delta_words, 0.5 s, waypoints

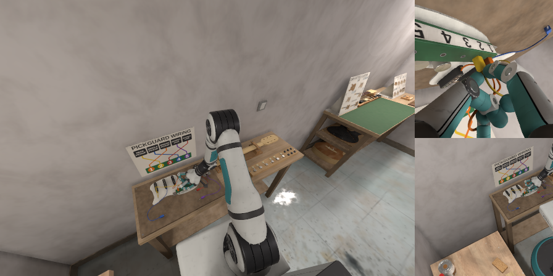R -159 831 462, -69 69 -22, -66 -72 -20, 38, tips 0 28 100, 9 0 146, 16 21 108, -16 22 108, -9 0 147. Base. Camera 1742, 0 67 75, 100 0 0

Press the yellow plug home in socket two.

R left 3 up 3 near 2 tipaway 1 cw 1 close 1t500500501i496492499m500500500r500500500l500491502 B500500500
